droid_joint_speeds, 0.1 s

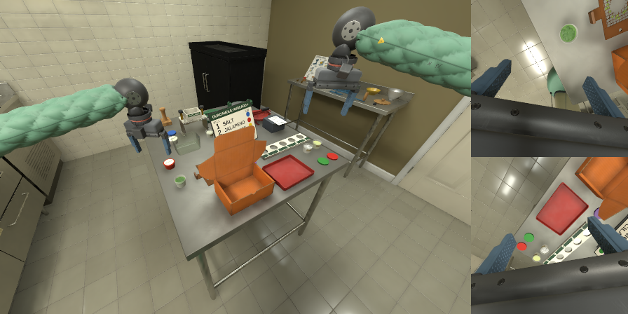R joints 101 49 -80 111 -77 104 -116, 699 -214 386, 0 0 -100, 0 100 0, 110. L joints 81 72 -73 124 92 -98 52, 616 382 233, 0 0 -100, 0 -100 0, 110. Torso joints 721. Base. Camera 147 12 612, 77 9 -63, 12 -99 0

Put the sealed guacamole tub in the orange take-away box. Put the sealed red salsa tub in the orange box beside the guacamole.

[0.00, 0.00, 0.00, 0.00, 0.00, 0.00, 0.00, 0.00, 0.00, 0.00, 0.00, 0.00, 0.00, 0.00, 0.00, 0.00, 0.000, -0.131, 0.246, -0.14]
